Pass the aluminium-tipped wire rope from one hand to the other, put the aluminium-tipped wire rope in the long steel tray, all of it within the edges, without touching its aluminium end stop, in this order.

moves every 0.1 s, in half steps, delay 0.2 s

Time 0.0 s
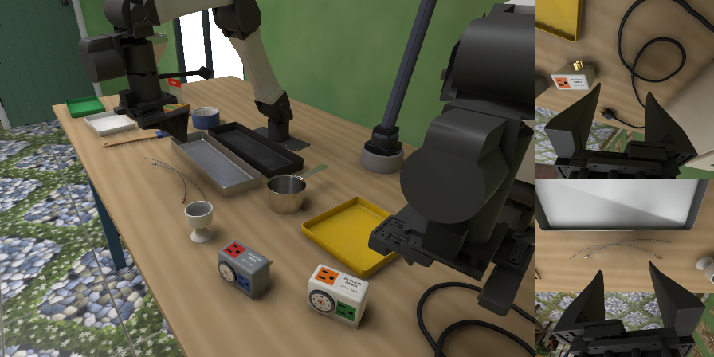C531 R450579430502600500570499429075 L553580326499600501570501429075

hold
R500500500500516500500
R500500500500540500500
R500500500500574500500
R500500500503610500500
R499500502503640500500
R500500503503660500500
R501496498502666501500
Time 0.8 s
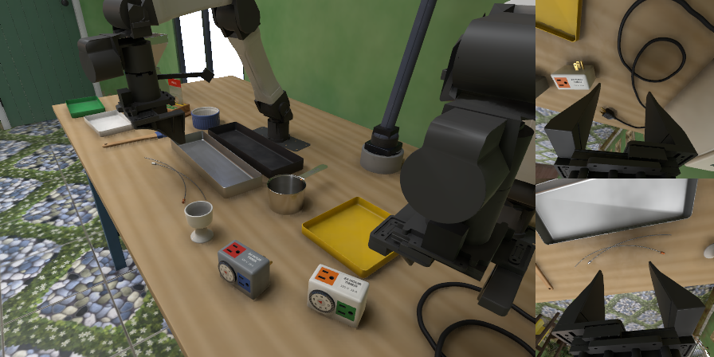C531 R450579430502600500551499414075 L553580326499600501570501429075

R501490496499664504487
R503494490500646507500
R506506485498622506476
R513522482498600506500
R516536482499584504488
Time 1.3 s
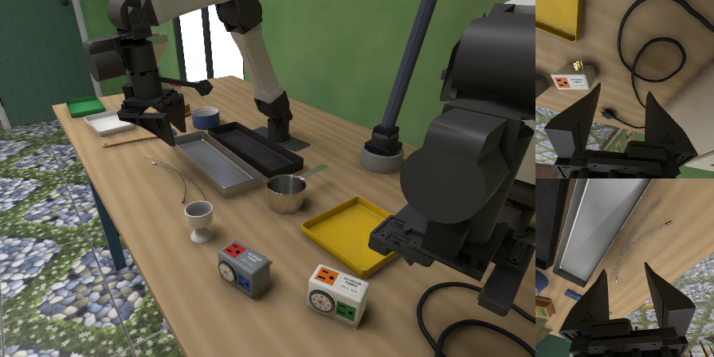C531 R452580431503600501475502403051 L553580326499600501570501429075

R519546481498572506500
R519552481496566509500
R517550480495556511500
R510548480495546514500
R499540482494536515500
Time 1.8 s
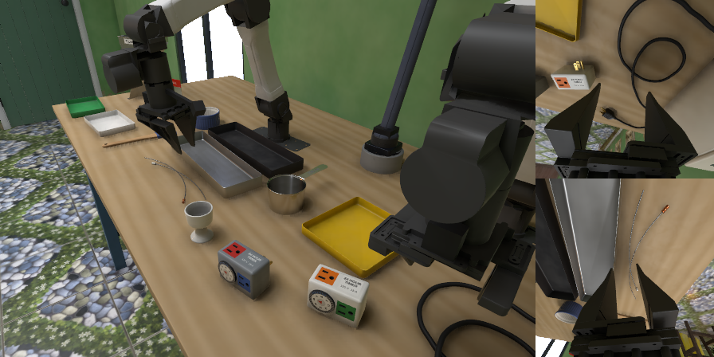C531 R456588431505600502438505422037 L553580326499600501570501429075

R491530481494526515500
R489518485
R488508489
R490502490495506511500
hold
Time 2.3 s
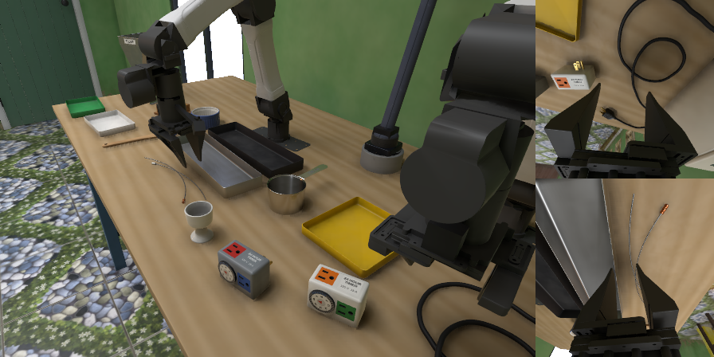C531 R458595429502600501426503433037 L553580326499600501570501429075

hold
R498494499
R500494500498502506496
R500500500
R500514500498500506492
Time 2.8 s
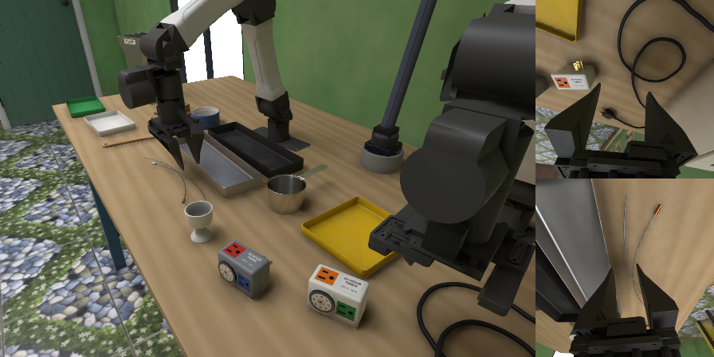C531 R457596428500600500424500434037 L553580326499600501570501429075

R500530500499500504500
R499546502500500503493
R499556502502498501500
R499566502503498500500
R499570502502498497500
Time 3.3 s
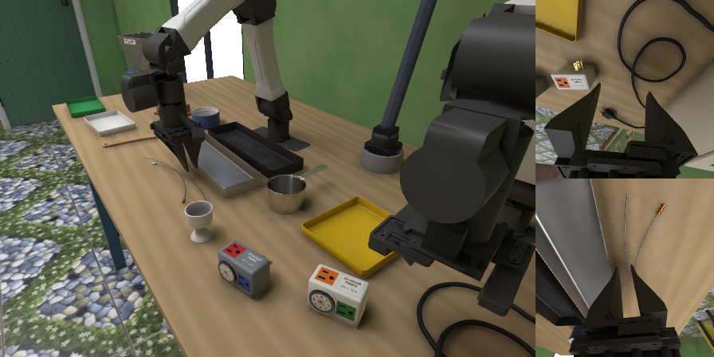C531 R457599429500600500424499435020 L553580326499600501570501429075

R502568504504498495500
R502560504504498495500
R502548504
R502546504
R504548505
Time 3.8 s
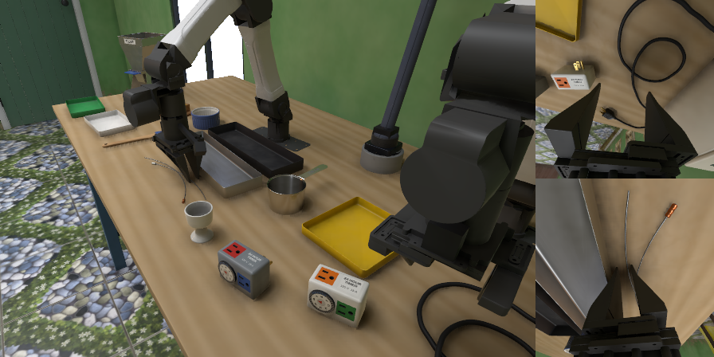C531 R457606429501600500424501435020 L553580326499600501570501429075

hold
hold
R504546505504500498480
hold
hold
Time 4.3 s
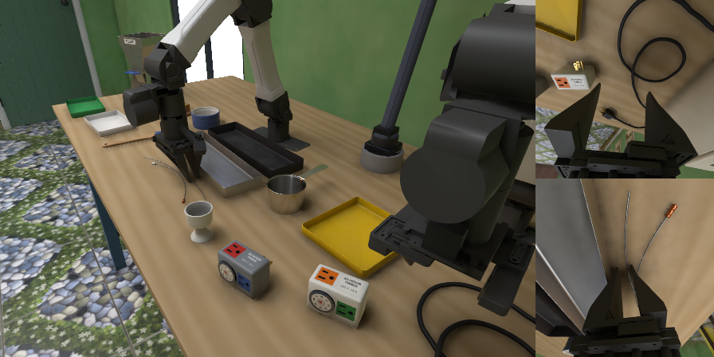C531 R457606429501600499425501434020 L553580326499600501570501429075

hold
hold
hold
hold
hold
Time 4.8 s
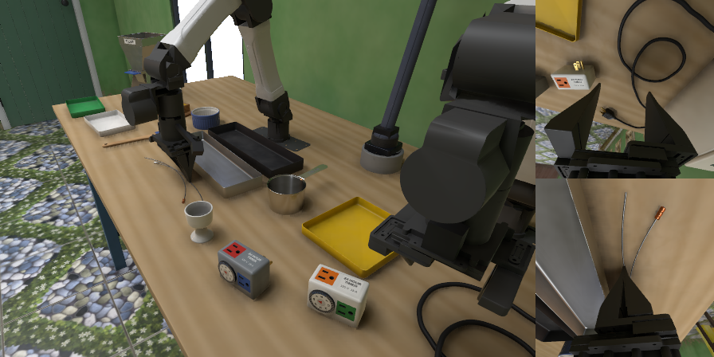C531 R455606427498600497425497434000 L553580326499600501570501429075

R515524516 L483496510503502507500
R513498512509498491500 L463492520505504514494
R514462505507496493500 L437484536508508523500
R517424497504492495500 L411476551513512534496
R520386482497486500500 L390466563514516542500
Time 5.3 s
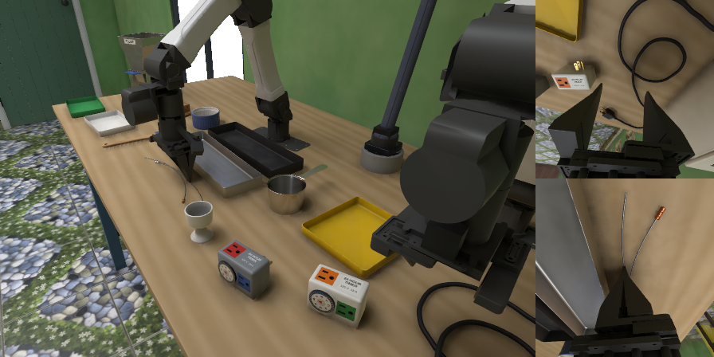C531 R455606427498600497425497434000 L553580326499600502570502428069

R523360465487480508500 L380458571516516549496
R538350454478472514500 L379452575517518552500
R552354449471466516500 L384448581520518551497
R564370443465460517500 L389440585520518551500
R571390440464456516500 L391432589521520552496
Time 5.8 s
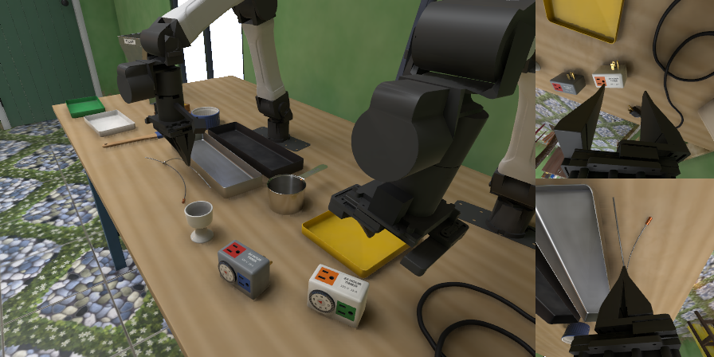C531 R457590423496600494429493429000 L538578336482598511561519423058

R574406435461456516500 L397424594521520552500
R572416431460454518500 L402418597521522552496
R573422427456454520500 L410412600522522551500
R574428425453454520500 L415408604522524551497
R576436429453454520500 L423406607525524550500
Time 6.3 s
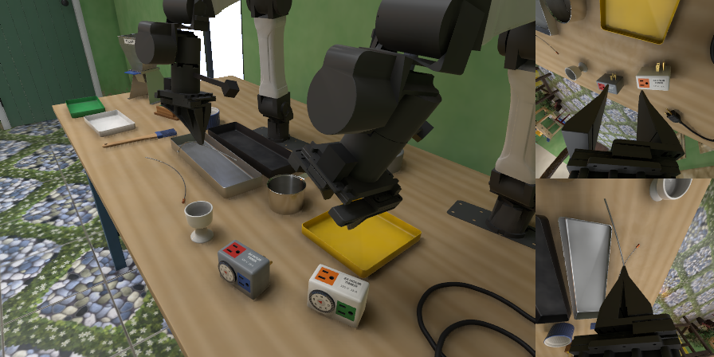C531 R469575414491597476448475419000 L524572350465590525546540421050

R581444433454454519500 L427404610526526549500
R583448437455454517500 L437404615528526547500
R585448438453454518500 L441404618526528546500
R588446440453454518500 L451406625526528546500
R590446447451456516500 L459410628527528544497
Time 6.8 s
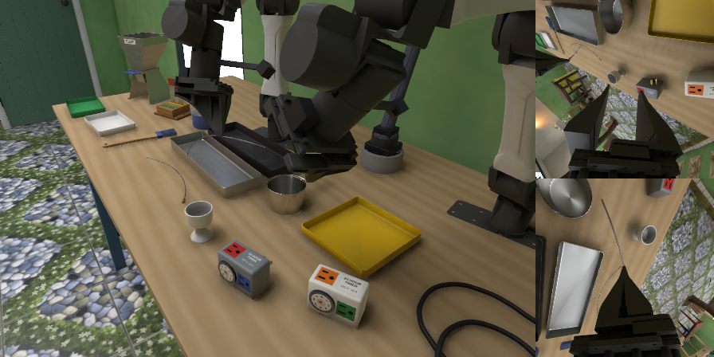C531 R481566404491588453471453417000 L513563366453578541526557422047

R586448453455458514500 L472424620523526539500
R575454461459464512500 L484442607521522532500
R561462467466470510500 L493464581
R546470477473476507500 L495480558513510517500
R532476483 L497484538
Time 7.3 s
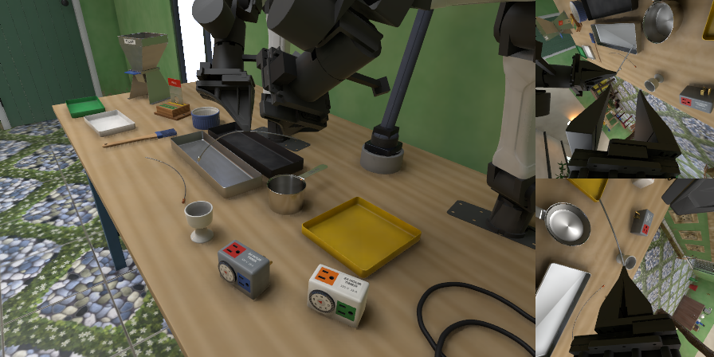C531 R495559397497576435492435425000 L508553385447563557503568427044

R523482489484488505500 L497484525
L500482517
hold
R513490499
hold
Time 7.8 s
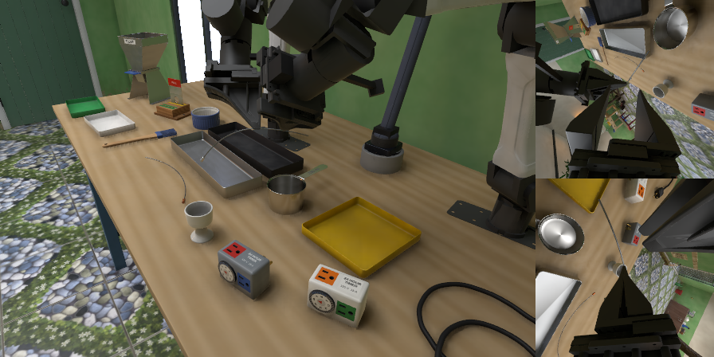C531 R498557394500570429498429430000 L507553389446559560500571429044

hold
hold
hold
L501498516503504502500
L496512519503506500497
L492530524502508497500
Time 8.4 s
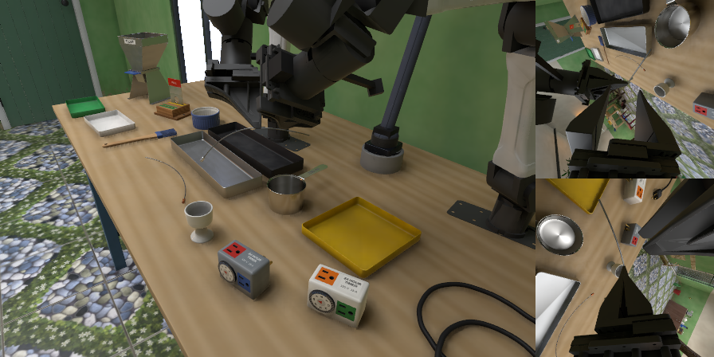C531 R499557394500570428499428430000 L507553389445559560499571429044

L488548526502508494490
L486566527501506491500
L485580524502504487500
L486582519501502486500
L487570515
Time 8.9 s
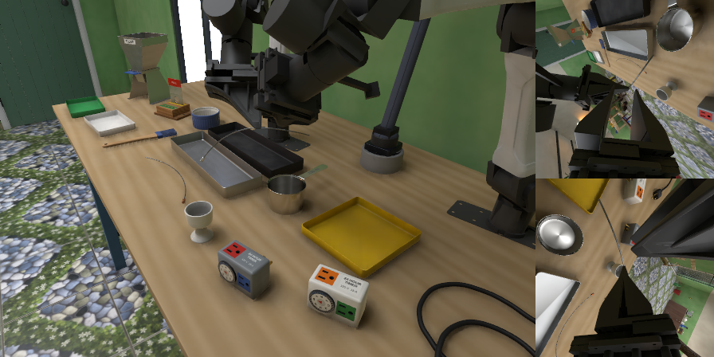C531 R499557394500570428499428430000 L506556392447559561497571429032

L487554511499498492500
hold
L490530503
hold
hold
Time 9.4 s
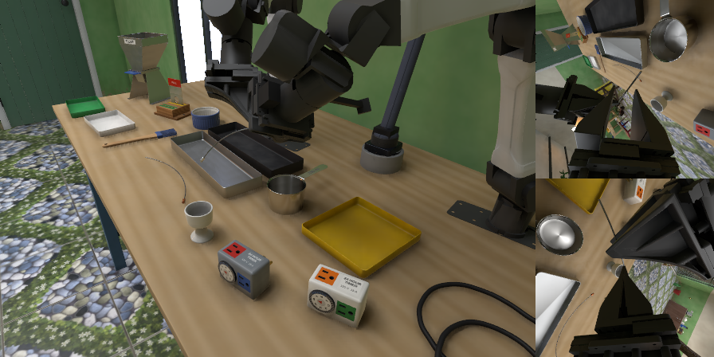C531 R499557394500570428499428430000 L505563395451561562500571430032

L496524502499498494468
hold
hold
hold
hold
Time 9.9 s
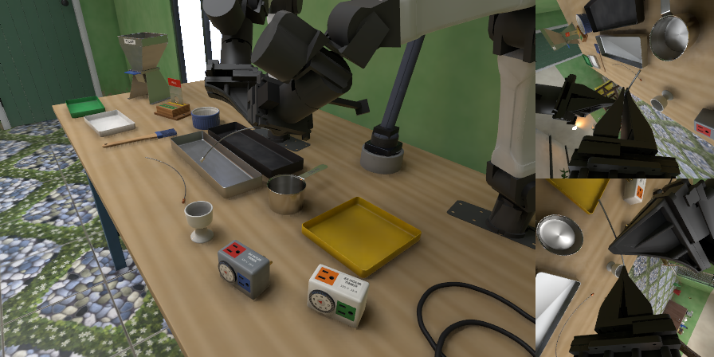C531 R499557394500570428499428430000 L505563395450560563499572430000

hold
R509490501496496499526
hold
hold
hold
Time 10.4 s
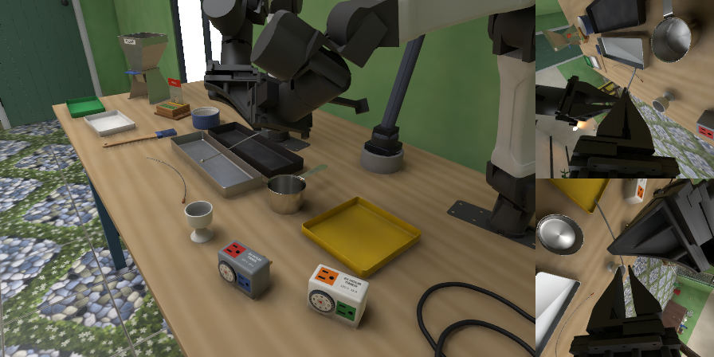C531 R499557394500570428499428430023 L505563395450560562499572430000

R508488503
R499470514496496502500 L493522500497500498500
R487450532498496503500 L486520502494504501500
R457432560503496510500 L470518510489514509500
R428418586507498515500 L453514520484522518500
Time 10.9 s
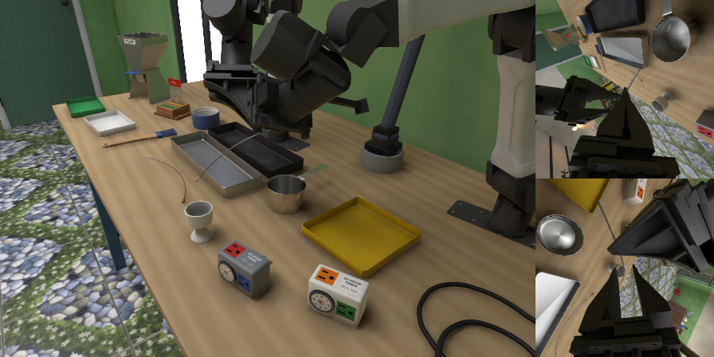C531 R498557394500570428499428430026 L504563395450561562499571430000

R398422606511498523500 L439508530478532526500
R390444625518496526500 L431498537477536532500
R391474636526492526500 L431496541476540537500
R396498644532488523500 L434498543476540537500
R402512646533484519500 L437506546474540536500
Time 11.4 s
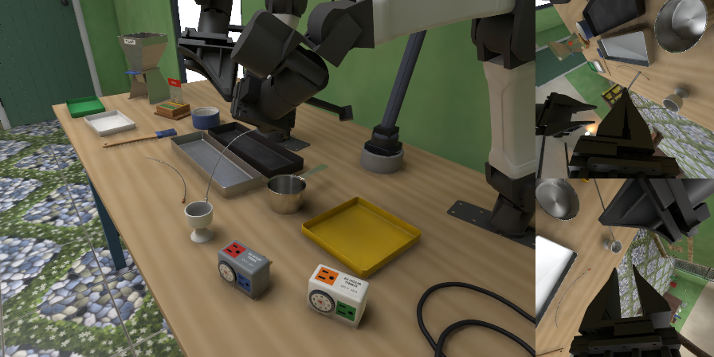C531 R482546406489571430503430429026 L497564399452560564484566426000

R403520647533482519500 L440512548475540534500
R409528646532480513500 L444514551474540533500
R415536651532480511500 L444516553475540534500
R424536652530478510500 L447516556474540536500
R431532653526478509500 L451516558474538536500
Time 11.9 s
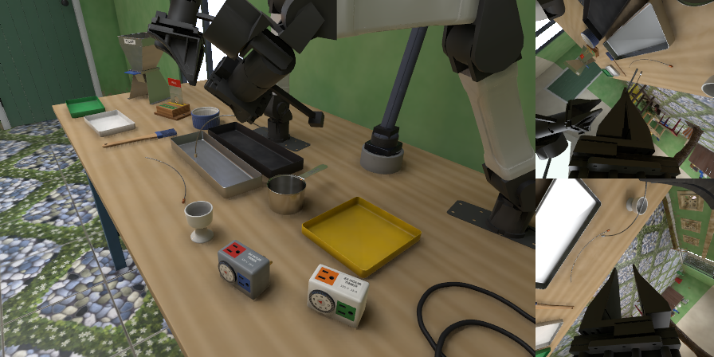C531 R459548432479580444510445417026 L486562408454557568453549427000

R440530654523476509500 L454520560474538536500
R446528656520476507500 L455520562476538537500
R455528660515474506500 L459524564476538537500
R463528663514474505500 L460524565476538537500
R473528666511474505500 L463526567476538537500
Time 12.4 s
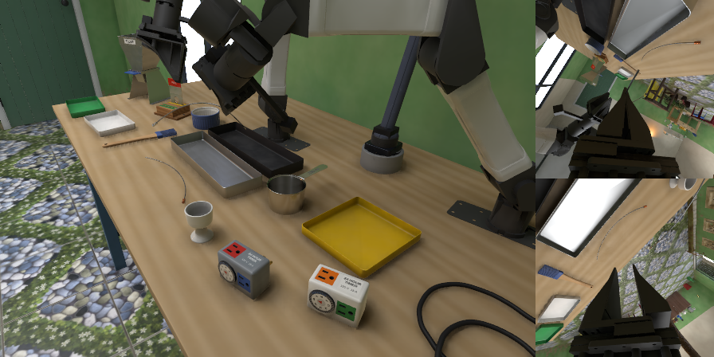C531 R447553455477586455515457411026 L479561418456555570433531433000

R483528663509474504500 L464528570477538538500
R494526649506476505500 L467526573476538540500
R499522628504476505500 L472530573477538538500
R504516597 L476530567479534536500
R504510570498480506500 L479526559481530533500
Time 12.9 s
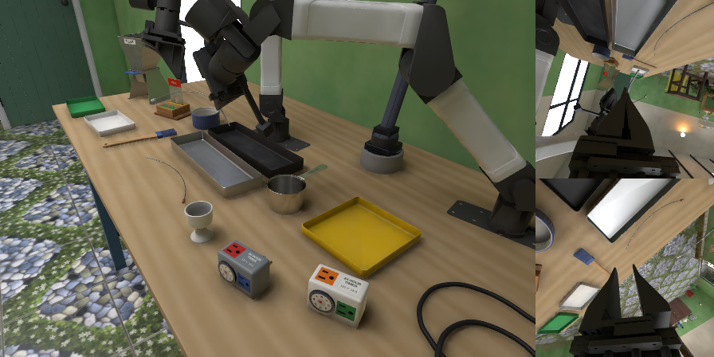C531 R442559484479589460520464409026 L473563429459554574416509446000

R502504541 L484528545484524525500
L482524531488518521500
R499498509 L481516519491512519500
hold
L485512507
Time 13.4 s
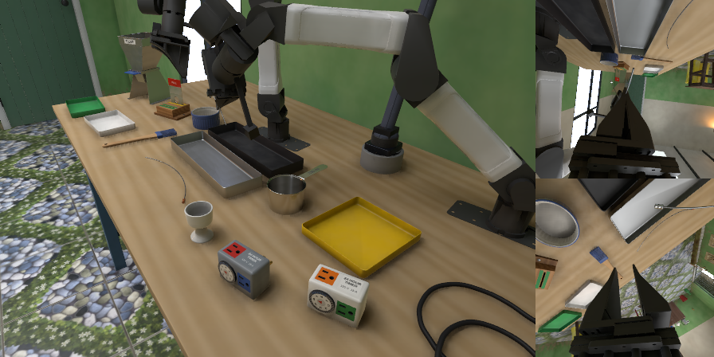C531 R443561495480589460527466410026 L472565439463554576409493460000

hold
hold
hold
hold
hold
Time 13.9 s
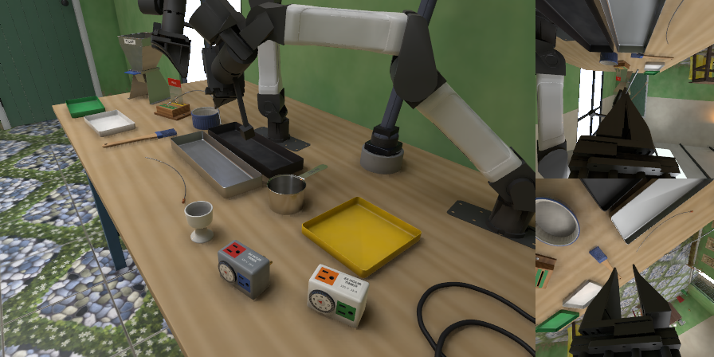C531 R443561495480589460529466411026 L471565439462553576408489462000

hold
hold
hold
hold
hold
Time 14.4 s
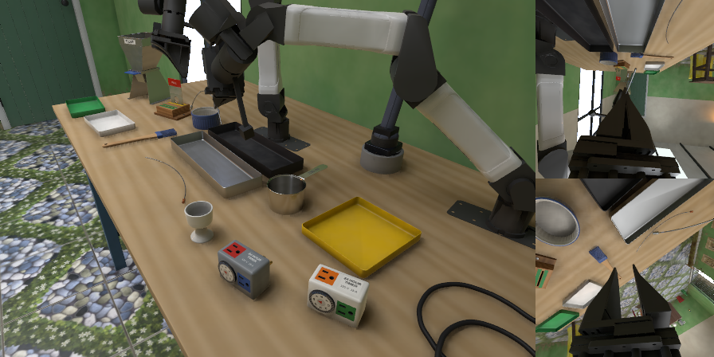C531 R443561495480589460529466411026 L471565439462553576408489462000

hold
hold
hold
hold
L492514504
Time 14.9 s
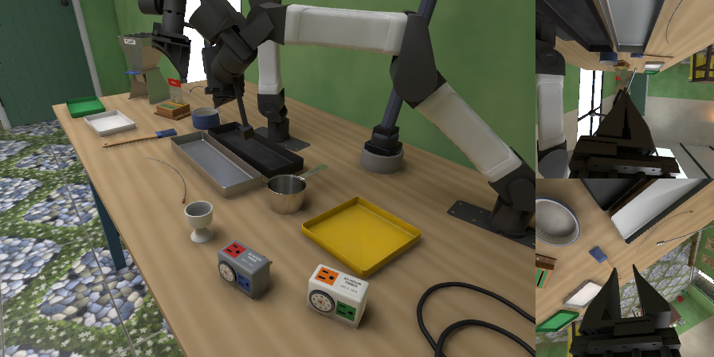C531 R443561495480589460529466411026 L471565439462553576408489462000

hold
hold
hold
hold
hold
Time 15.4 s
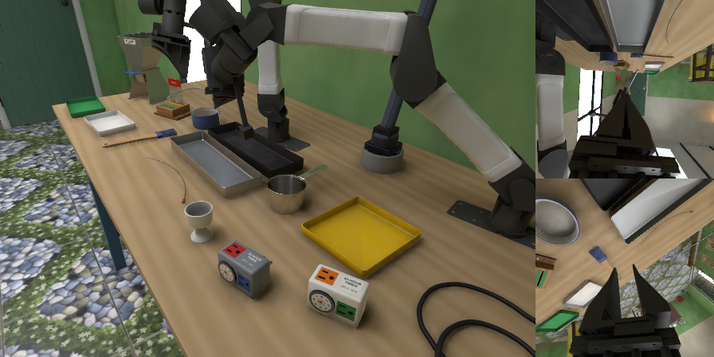C531 R443561495480589460529466411026 L471565439462553576408489462000

hold
hold
hold
hold
hold
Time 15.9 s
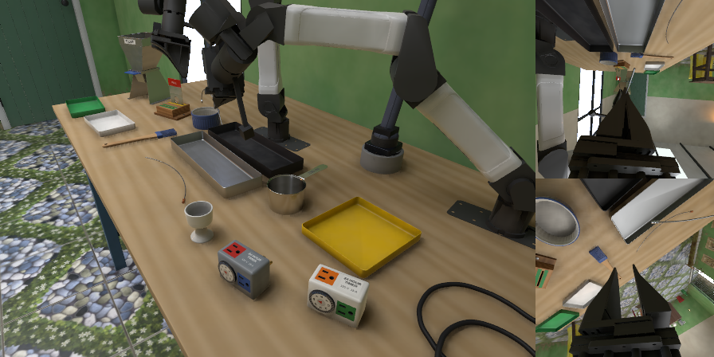C531 R443561495480589460529466411026 L471565439462553576408489462000

hold
hold
hold
hold
hold
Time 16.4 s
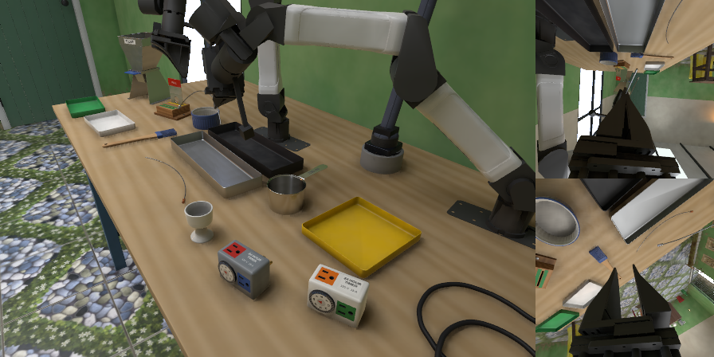C531 R443561495480589460529466411026 L471565439462553576408489462000

hold
hold
hold
hold
hold
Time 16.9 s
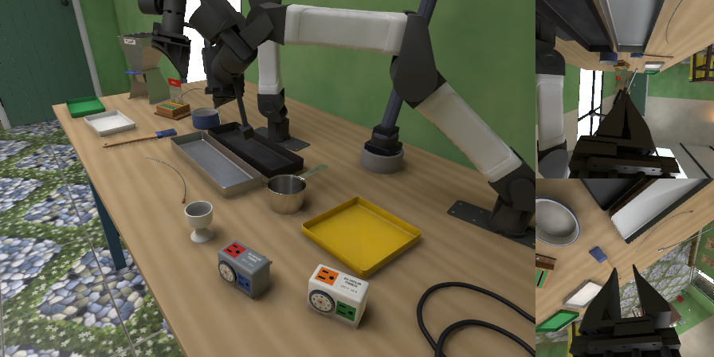C531 R443561495480589460529466411026 L471565439462553576408489462000

hold
hold
hold
hold
hold
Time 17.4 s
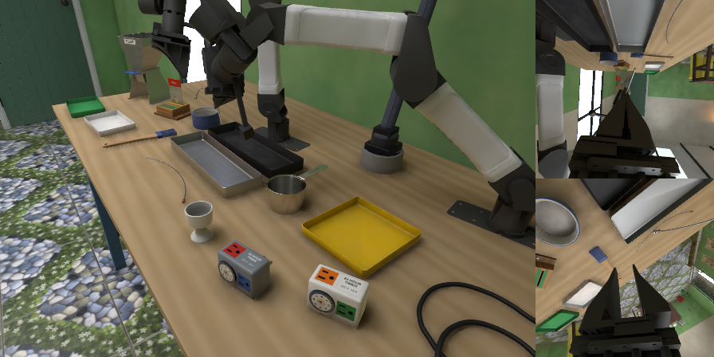C531 R443561495480589460529466411026 L471565439462553576408489462000

hold
hold
hold
hold
hold
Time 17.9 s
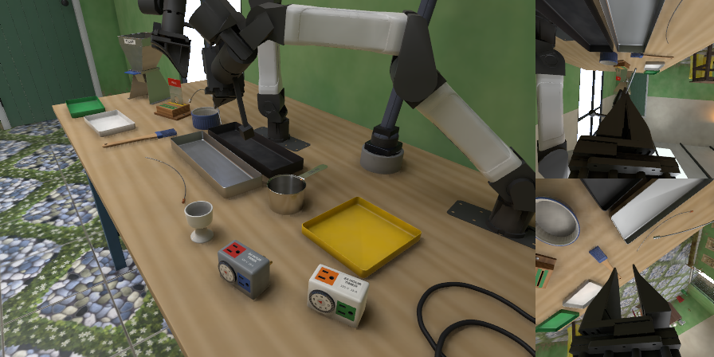C531 R443561495480589460529466411026 L471565439462553576408489462000

hold
hold
hold
hold
hold
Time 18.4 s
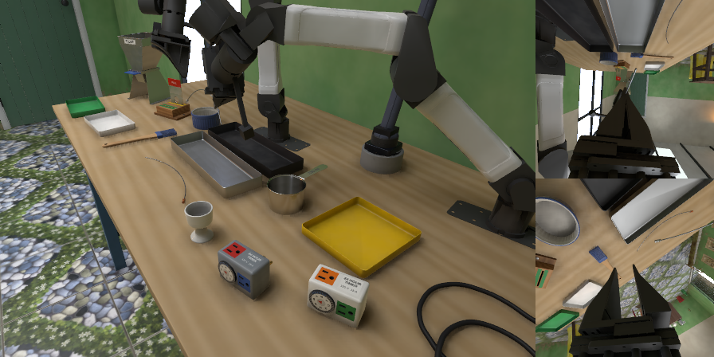C531 R443561495480589460529466411026 L471565439462553576408489462000

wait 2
L492526501491502506500
L493540500483504507500
L495566496474504508500
L499590494466502505500
L504614491461500499500
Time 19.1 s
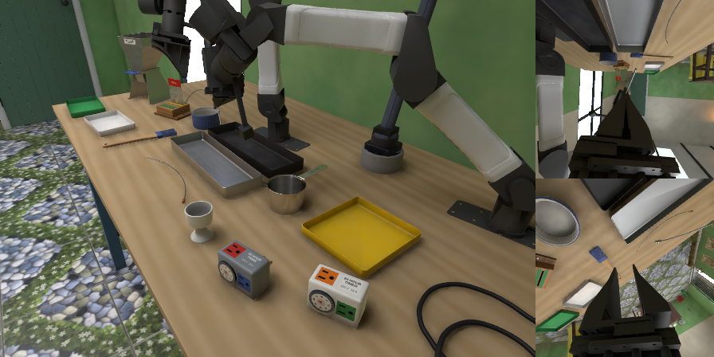C531 R443561495480589460529466411026 L471565439461554575408486463000

L509620484458498497500
L504600481458498499500
L501598478460498501500
L502602477461498496500
L508616476461498489500
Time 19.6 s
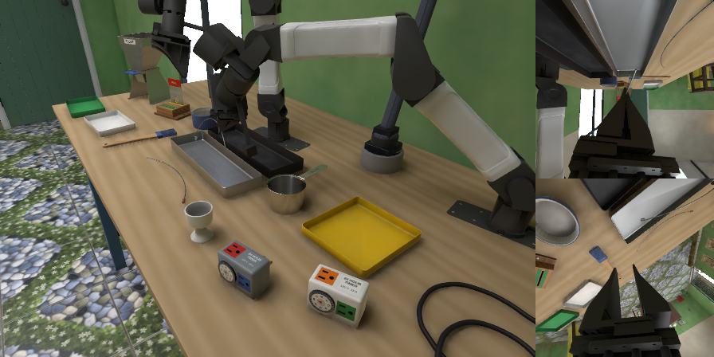C531 R443561495480589460529466411026 L473581438464568564407483466000

L513630472461498482500
L520640470462498475500
L527634470464498471500
L527610473470500473500
L524578478477500481500
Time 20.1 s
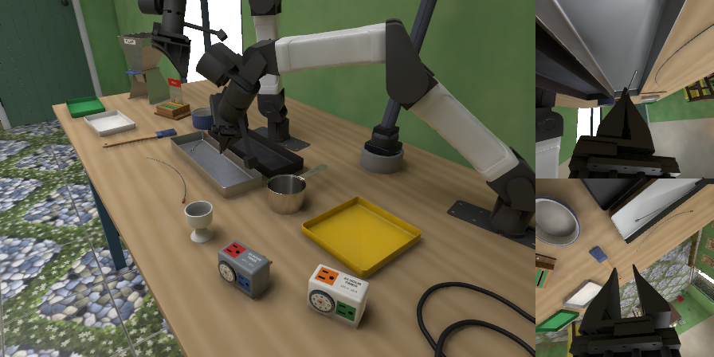C531 R443561495480589460529466411026 L474596435467579551407482468000

L519550484483502485500
hold
L516538492
hold
hold
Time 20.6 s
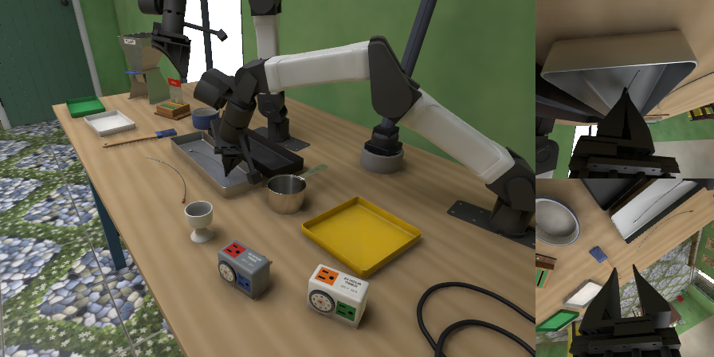C531 R443561495480589460529466411026 L476604432473586544406486469000

L515538493491500491517
hold
hold
hold
L524538495
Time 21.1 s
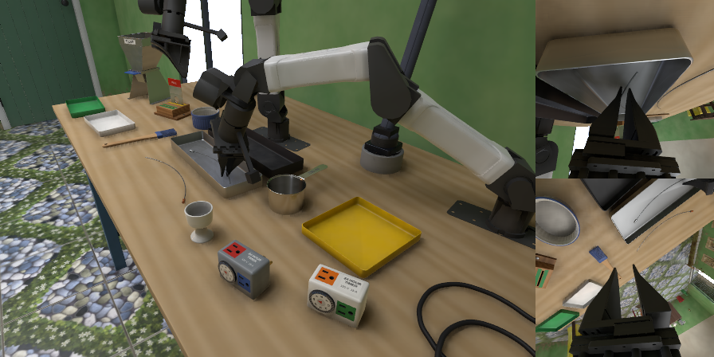C531 R443561495480589460529466411026 L475604432471586543406484469017

L524520490
L525498486494500488500
L530458472494500491500
L538420458496500492511
L543382445
L554350433498502499516
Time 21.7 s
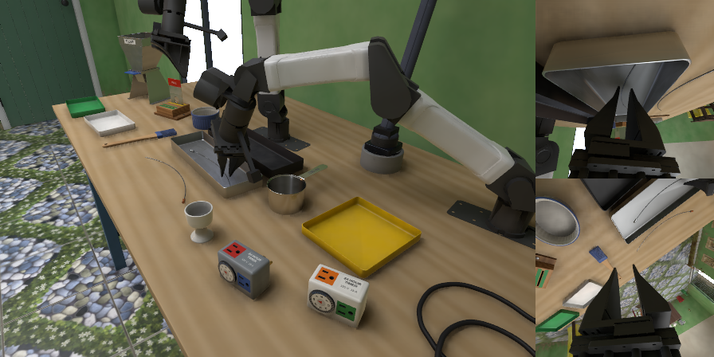C531 R443561495480589460529466411026 L476604430474587542406486469028

L559326419499502504500
L566322412
L576354419500502503500
L584404432499504494500
L569450456
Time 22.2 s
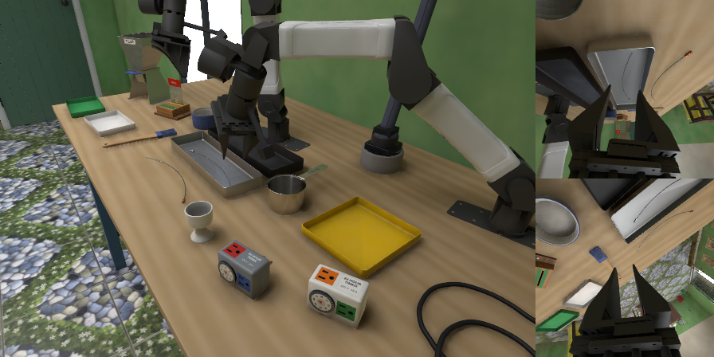C531 R443561495480589460529466411026 L483584420472587541406485469044

L549480476
hold
hold
hold
hold
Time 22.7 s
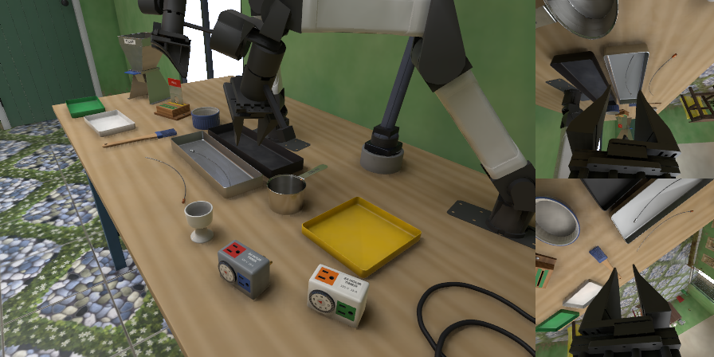C531 R443561495480589460529466411026 L491577413476589539405488470044

hold
hold
hold
hold
hold
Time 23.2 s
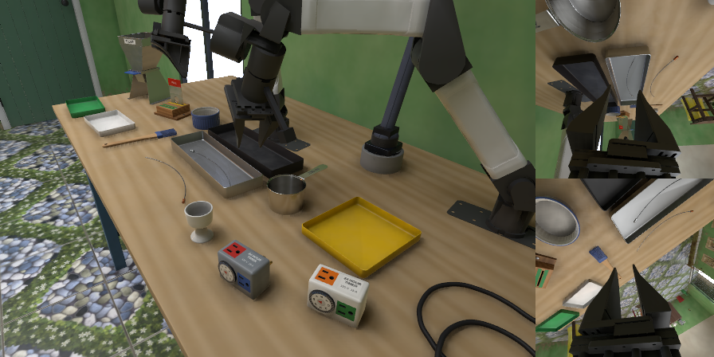C531 R443561495480589460529466411026 L492577413477589539405488470044

hold
hold
hold
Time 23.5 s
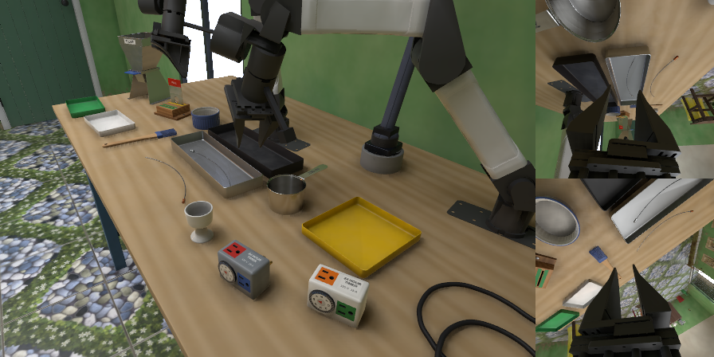C531 R443561495480589460529466411026 L492577413477589539405488470044

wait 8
L508480499
hold
hold
hold
L508480499
done
